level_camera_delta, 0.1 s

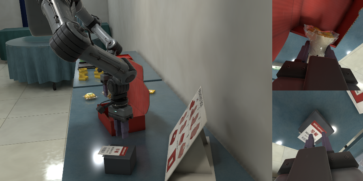R -82 548 1166, 1 100 1, 72 0 -70, 26. L -174 560 1741, 0 100 0, -85 0 -53, 48. Base. Camera 1479, -1 30 95, 100 4 0

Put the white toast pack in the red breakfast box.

R500500500 L523502453500506500498 B500500500
